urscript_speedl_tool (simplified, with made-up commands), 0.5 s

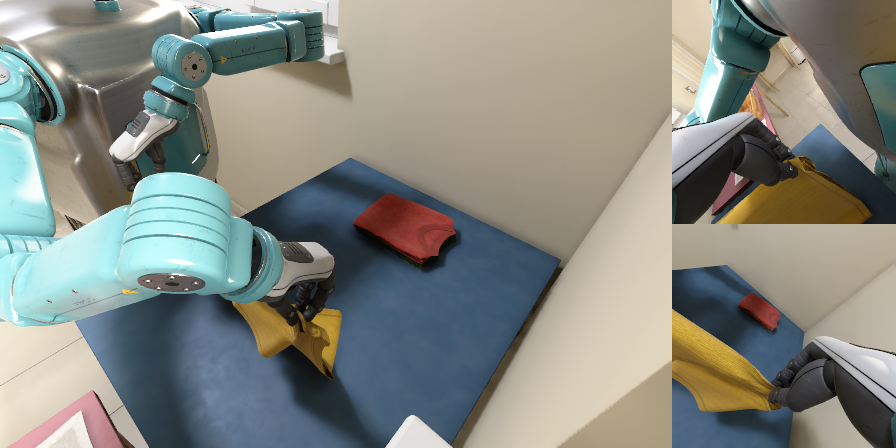R -32 362 255, 0 100 0, 78 0 63, 1, tips 15 35 125, 21 49 125, 7 52 126. L -314 362 503, 0 100 0, 68 0 73, 0, tips 14 -37 125, 21 -50 126, 5 -49 125. Base. Camera 598, 2 65 76, 100 -3 0

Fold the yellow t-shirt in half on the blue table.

right: speedl(in_tool([0.000, -0.005, -0.098, 0.00, 0.00, 0.00]), a=5)
right: rq_move(255)
right: set_thumb([0.000, 0.000, 0.000])
right: set_index([0.000, 0.000, 0.000])
right: set_middle([0.000, 0.000, 0.000])
left: speedl(in_tool([-0.001, -0.001, -0.096, 0.00, 0.00, 0.00]), a=5)
left: rq_move(255)
left: set_thumb([0.000, 0.000, 0.000])
left: set_index([0.000, 0.000, 0.000])
left: set_middle([0.000, 0.000, 0.000])
set_base([0.000, 0.000, 0.000])
